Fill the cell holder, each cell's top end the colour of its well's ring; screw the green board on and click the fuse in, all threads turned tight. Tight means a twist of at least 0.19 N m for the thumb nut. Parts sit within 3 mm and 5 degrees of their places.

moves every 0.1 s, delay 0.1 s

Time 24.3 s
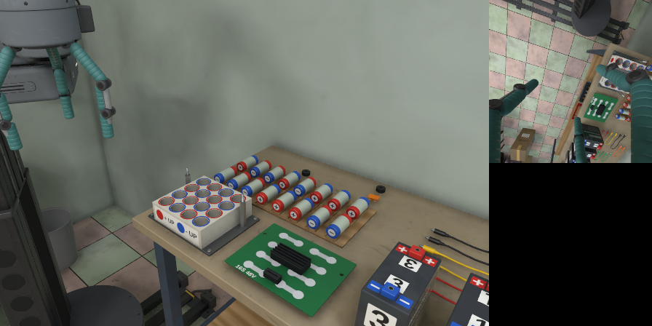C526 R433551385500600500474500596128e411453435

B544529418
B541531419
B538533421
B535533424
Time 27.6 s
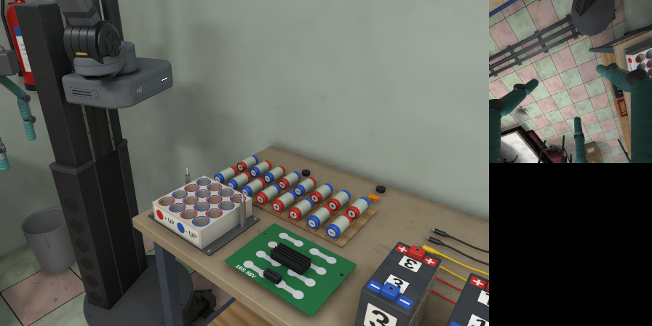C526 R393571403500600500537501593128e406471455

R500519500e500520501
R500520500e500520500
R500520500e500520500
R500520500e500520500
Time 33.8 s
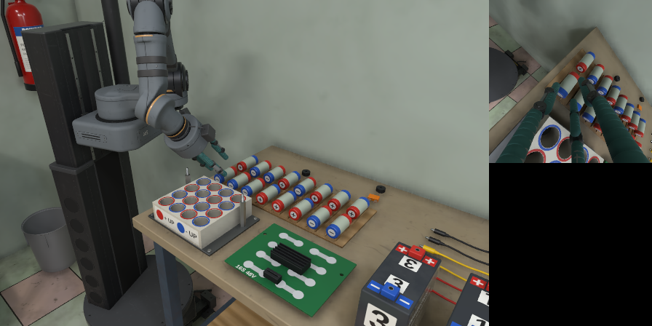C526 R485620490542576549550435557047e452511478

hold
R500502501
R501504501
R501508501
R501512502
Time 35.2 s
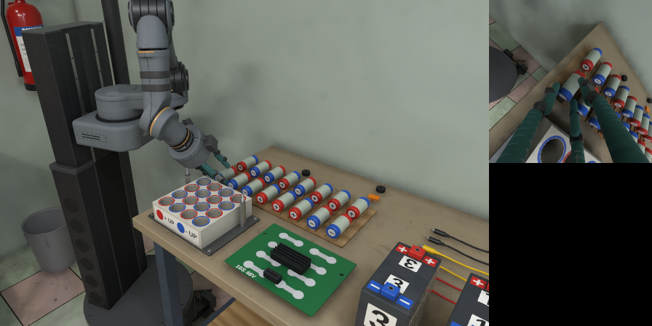C526 R486628491543576549550435557047e453516474

R499500501500500500500
R500500500499498499500
hold
hold
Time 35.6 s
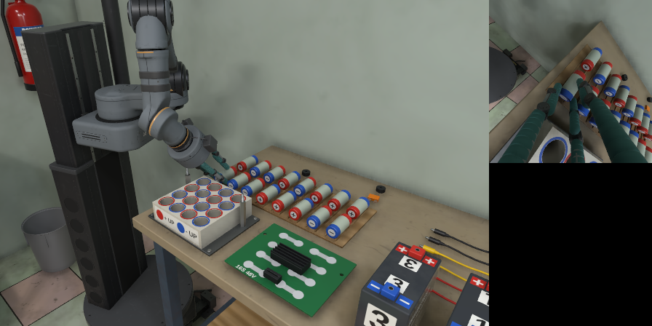C526 R486629491543576549550435557038e453517474

R500496500
R500490499
R498475496498500503500
R496460491496500508500
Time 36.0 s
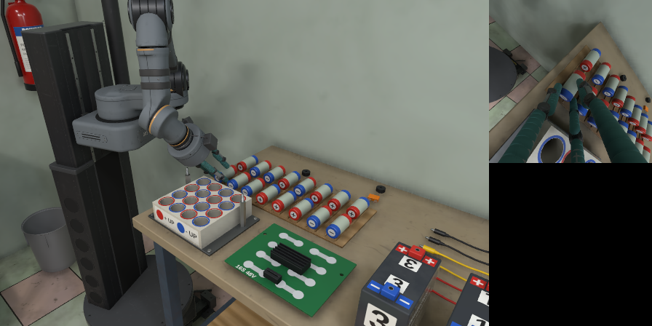C526 R486625491542576549550436558038e453512478

R493450483493501515500
R491448475490502521500
R489458470487503525500
R487472467484504527500
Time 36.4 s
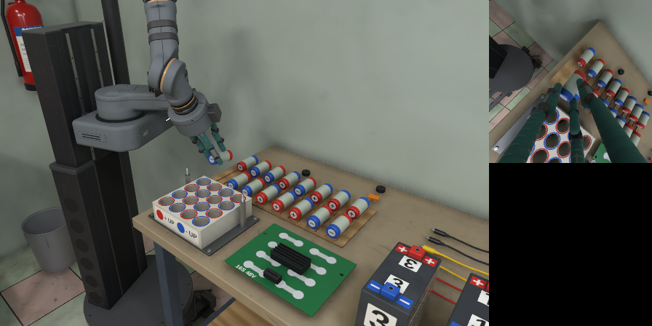C526 R483604482522591536565459564037e455499501

R487487465482505526500
R487498464481505526500
R486503464480505525500
R486504464479504525500
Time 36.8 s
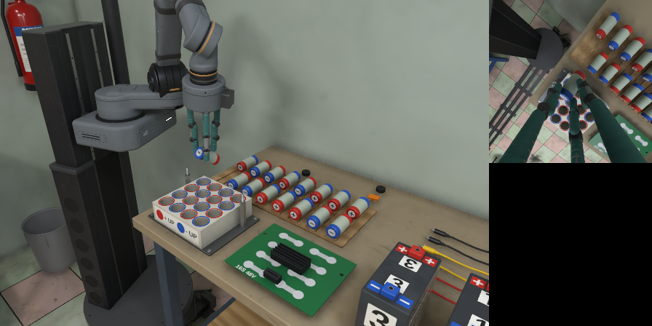C526 R477600468485598511577505563037e462500505

R486504464478504524500
R486504463477504523500e531520496
R485505463476503522500
R485506465477502521500
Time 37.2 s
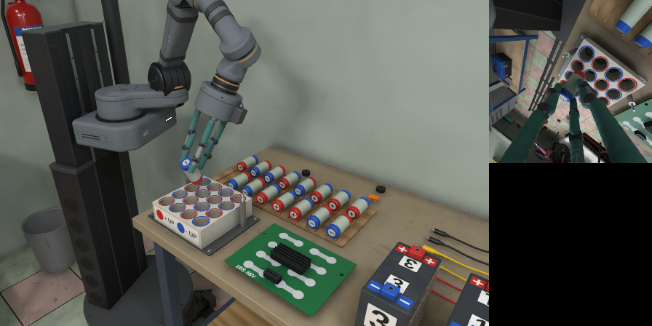C526 R470601452452586483572550549037e475508502

R489509472481501517500
R493513479486500511500
R496512489492499506500
R498508496
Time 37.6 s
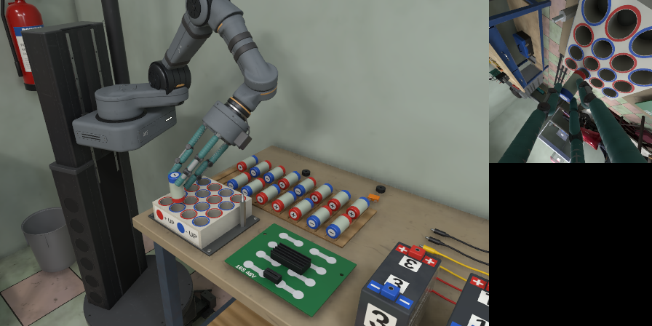C526 R466606441435567465559574532037e484517498

R499504499
hold
hold
hold
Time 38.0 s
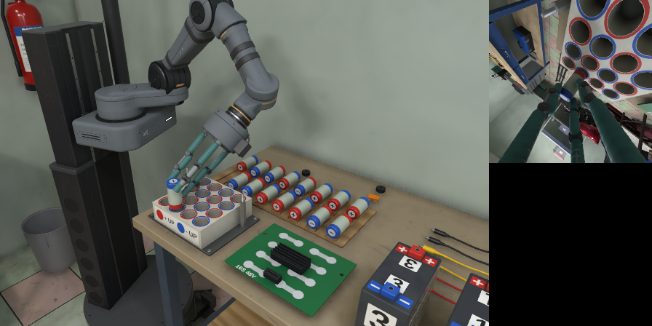C526 R466608441435566464558575532037e484517498

R502501501499500500500
R503503501498500499500
R502505501
R500506501
R500507500500500499500
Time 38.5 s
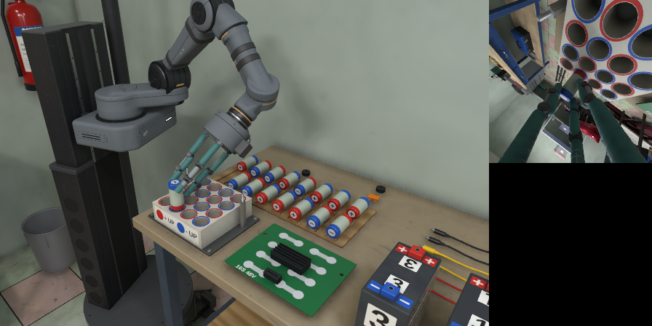C526 R466609441435566462559575530037e485518498

R500509500501500497500
R500509500504500493500
R500508501507500488500
R501507501511500482500
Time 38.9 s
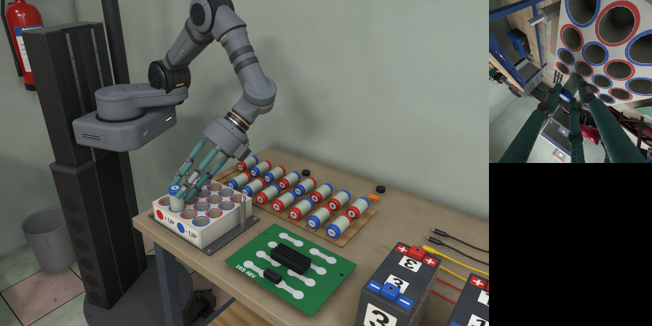C526 R466613441440572465564569533038e481516497

R501506501514500478500
R501507502515499475500
R500507501515500474500
R500506500514500476500
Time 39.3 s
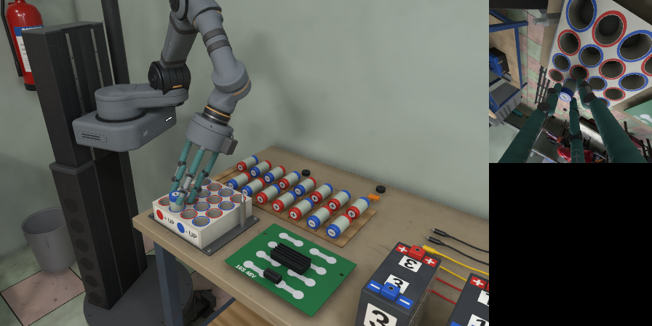C526 R466616441468592480581538545038e467508493

R501506500513500478500
R501505500510500483500
R501504501507500488500
R501503501504500494500
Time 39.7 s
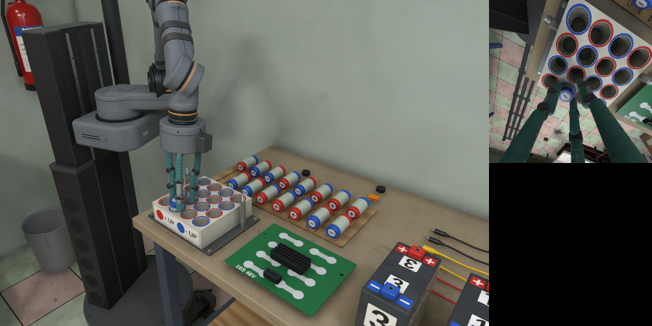C526 R466618441496600496587506548038e457505486

hold
hold
hold
hold
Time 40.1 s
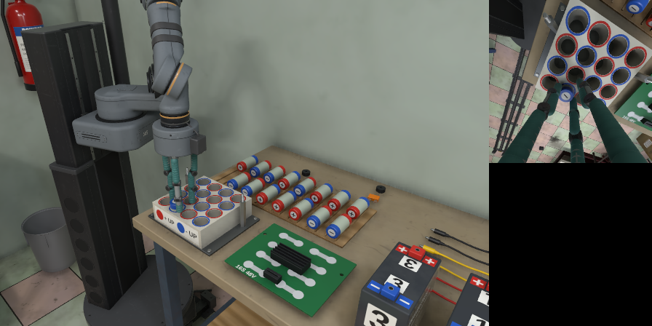C526 R466618441498600498588502548038e457505485

hold
R501500501501498500510
R501500501501497500509
hold
R501499500
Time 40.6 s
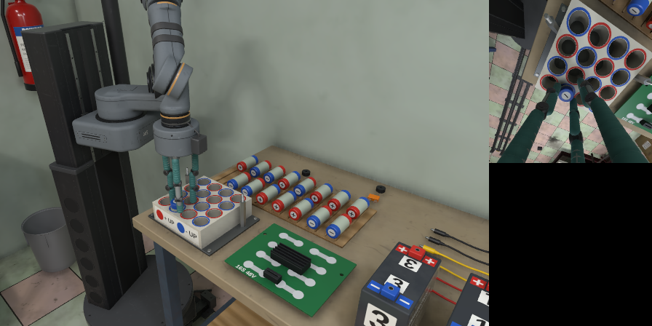C526 R466618441498600498586502550047e457505485

R502493501500500499500
R505487502501499498500
R515485508505497495500
R528486513509495492500
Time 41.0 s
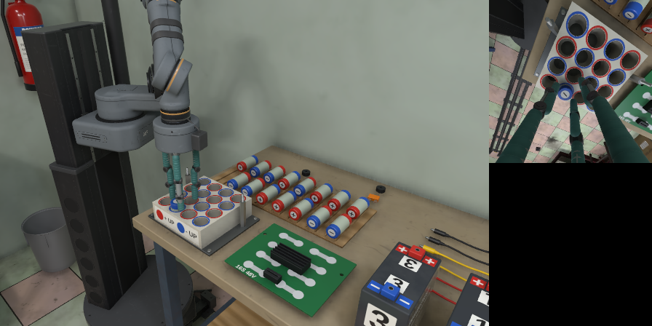C526 R468614442501600500586499552047e456504487

R542491518513492488500
R552496523516490484500
R556498524517490482500
R556499524516490480500
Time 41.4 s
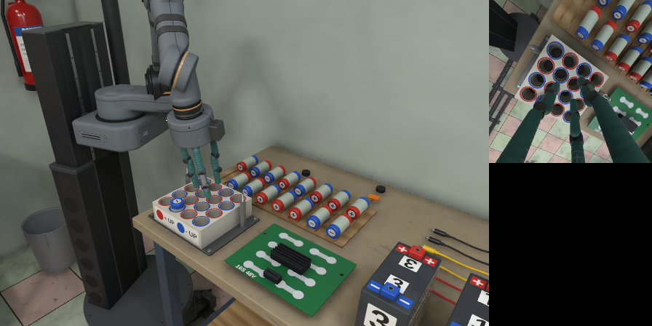C526 R487611450518596521576473559047e460507479

R555505525515491479500
R552512524514492480500
R542518518511494484500
R529521513507497489500
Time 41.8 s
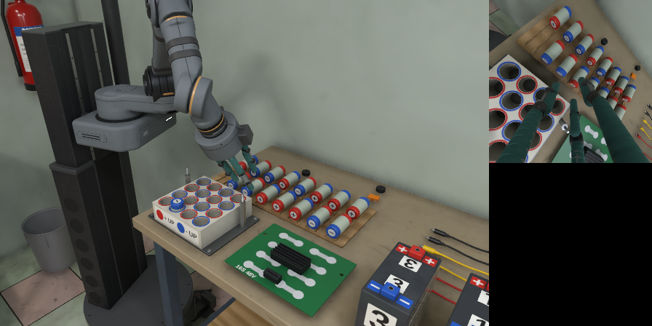C526 R510614461538581544556442559047e466516468

R515516508503499494500
R505509504501500497500
R501504501
hold
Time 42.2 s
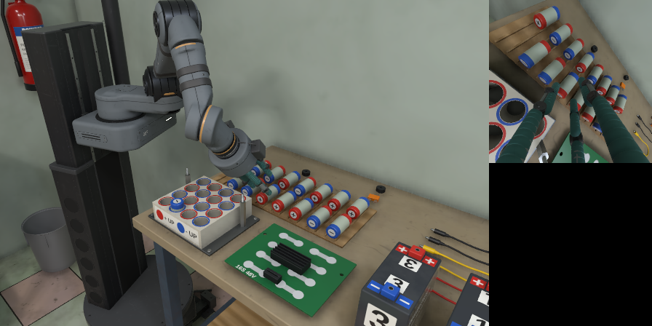C526 R516620463543576549550435557047e468521464

hold
hold
R500502500
R500504499
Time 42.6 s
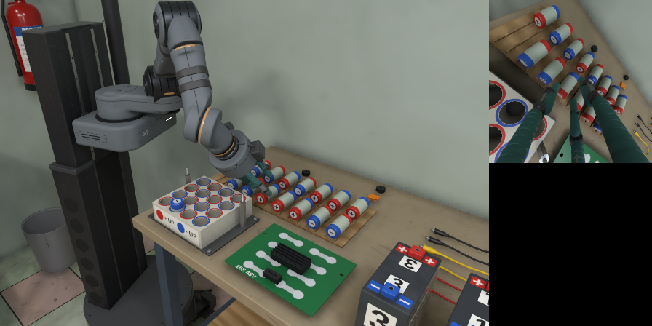C526 R516620463543576549550435557047e469521464

R501509500
R501513502
R502515503
R502514502
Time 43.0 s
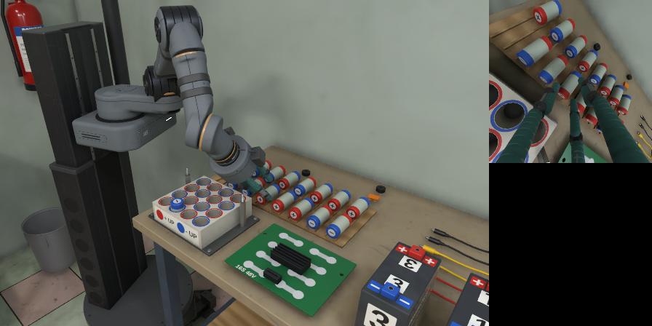C526 R516625464543576549550435557047e470524463

R502510501
R501505501
hold
hold
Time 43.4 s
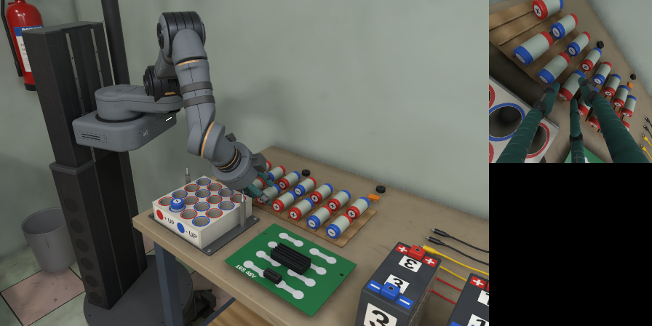C526 R517628464543576549550435557047e471526462

R500500500
hold
R500500500500500500481
R500501501
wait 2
